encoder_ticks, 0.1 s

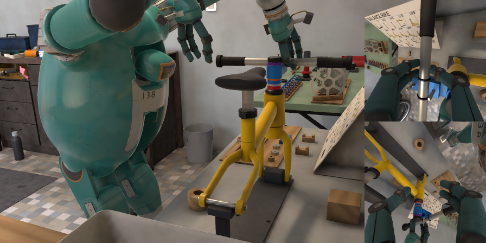R joints 101 54 -47 132 103 -95 -41, 319 -49 391, 16 22 -96, -81 59 0, 58, tips 0 -38 145, 12 37 147, -12 37 147. L joints 125 46 -97 96 -85 98 -19, 506 149 349, 21 45 -87, 5 -89 -46, 14, tips 0 15 145, 12 -16 146, -12 -16 146. Torso joints 463. Base. Camera 743 -920 522, -47 83 -30, 88 47 -6
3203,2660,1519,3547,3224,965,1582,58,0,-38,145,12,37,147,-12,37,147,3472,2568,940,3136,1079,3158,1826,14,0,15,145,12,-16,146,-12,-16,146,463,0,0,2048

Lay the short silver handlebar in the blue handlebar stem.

3202,2661,1519,3548,3224,966,1582,58,0,-37,145,12,37,147,-12,37,147,3473,2567,940,3138,1079,3158,1826,5,0,16,145,12,-17,146,-12,-17,146,463,0,0,2048
